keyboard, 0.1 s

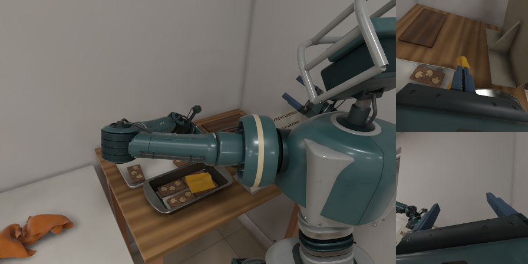R 358 356 889, -77 -46 45, 61 -28 75, 110. L 63 576 860, 68 61 42, 53 0 -85, 3. Base. Camera 678, 1 53 85, 100 -2 0

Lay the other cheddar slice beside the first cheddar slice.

L> a11 r1 s21
